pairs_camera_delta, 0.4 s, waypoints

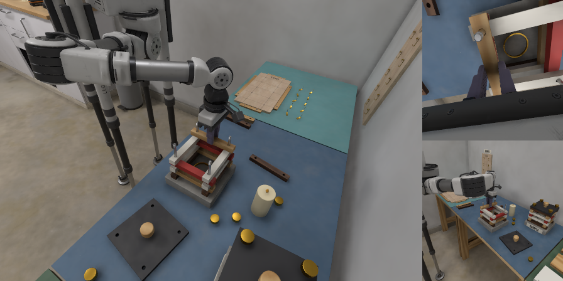R 5 -9 685, -5 73 69, -51 57 -64, 21. Base. Camera 613, 6 -72 -69

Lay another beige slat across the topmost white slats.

position x=+0 y=+2 z=+2 rotation rx=+0.7 ry=+0.1 rz=-0.1 grip=+15 | base forward=+0 left=+0 turn_left=+0.0
